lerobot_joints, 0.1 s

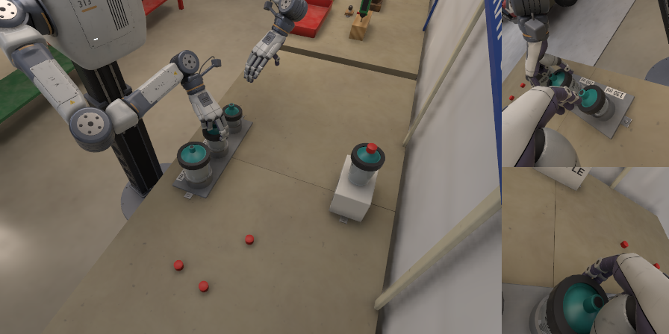R joints 59 7 -85 104 23 -104 97, 464 70 1012, 0 0 -100, 98 -18 0, 78, tips 15 2 124, 24 95 125, 6 95 125, -10 43 55, -22 42 50. L joints 79 72 -86 96 123 -78 -85, 450 331 1094, 0 0 -100, 22 98 0, 96, tips 15 20 118, 21 -114 120, 4 -115 121, -12 -115 117, -28 -112 97. Torso joints 849. Base. Camera 1038 -412 1731, -41 47 -78, 76 65 -1
{"right_j1.pos": 58.9, "right_j2.pos": 6.8, "right_j3.pos": -85.4, "right_j4.pos": 103.6, "right_j5.pos": 22.9, "right_j6.pos": -104.3, "right_j7.pos": 96.6, "right_grip.pos": 81, "right_thumb_x.pos": 14.5, "right_thumb_y.pos": 1.9, "right_thumb_z.pos": 124.5, "right_index_x.pos": 24.3, "right_index_y.pos": 94.8, "right_index_z.pos": 125.4, "right_middle_x.pos": 6.1, "right_middle_y.pos": 94.9, "right_middle_z.pos": 125.1, "right_ring_x.pos": -9.8, "right_ring_y.pos": 43.3, "right_ring_z.pos": 55.4, "right_little_x.pos": -22.3, "right_little_y.pos": 42.1, "right_little_z.pos": 50.5, "left_j1.pos": 78.6, "left_j2.pos": 72.3, "left_j3.pos": -86.3, "left_j4.pos": 96.4, "left_j5.pos": 123.0, "left_j6.pos": -77.7, "left_j7.pos": -84.8, "left_grip.pos": 100, "left_thumb_x.pos": 14.8, "left_thumb_y.pos": 19.9, "left_thumb_z.pos": 118.2, "left_index_x.pos": 20.9, "left_index_y.pos": -113.7, "left_index_z.pos": 119.6, "left_middle_x.pos": 3.8, "left_middle_y.pos": -114.8, "left_middle_z.pos": 121.1, "left_ring_x.pos": -12.3, "left_ring_y.pos": -114.8, "left_ring_z.pos": 117.0, "left_little_x.pos": -28.1, "left_little_y.pos": -111.5, "left_little_z.pos": 96.5, "t1.pos": 849.1, "forward.pos": 0.0, "left.pos": 0.0, "turn_left.pos": 0.0}

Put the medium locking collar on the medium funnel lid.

{"right_j1.pos": 59.3, "right_j2.pos": 7.0, "right_j3.pos": -85.0, "right_j4.pos": 104.1, "right_j5.pos": 23.3, "right_j6.pos": -104.3, "right_j7.pos": 96.0, "right_grip.pos": 81, "right_thumb_x.pos": 13.5, "right_thumb_y.pos": 0.0, "right_thumb_z.pos": 124.5, "right_index_x.pos": 24.3, "right_index_y.pos": 96.8, "right_index_z.pos": 125.4, "right_middle_x.pos": 6.1, "right_middle_y.pos": 96.9, "right_middle_z.pos": 125.1, "right_ring_x.pos": -9.9, "right_ring_y.pos": 43.5, "right_ring_z.pos": 55.4, "right_little_x.pos": -21.9, "right_little_y.pos": 42.2, "right_little_z.pos": 50.4, "left_j1.pos": 78.7, "left_j2.pos": 72.4, "left_j3.pos": -86.2, "left_j4.pos": 96.7, "left_j5.pos": 122.9, "left_j6.pos": -77.7, "left_j7.pos": -84.7, "left_grip.pos": 100, "left_thumb_x.pos": 14.9, "left_thumb_y.pos": 20.1, "left_thumb_z.pos": 118.1, "left_index_x.pos": 20.4, "left_index_y.pos": -113.7, "left_index_z.pos": 119.3, "left_middle_x.pos": 3.8, "left_middle_y.pos": -114.8, "left_middle_z.pos": 121.2, "left_ring_x.pos": -12.3, "left_ring_y.pos": -115.0, "left_ring_z.pos": 116.9, "left_little_x.pos": -28.5, "left_little_y.pos": -111.2, "left_little_z.pos": 97.1, "t1.pos": 848.9, "forward.pos": 0.0, "left.pos": 0.0, "turn_left.pos": 0.0}
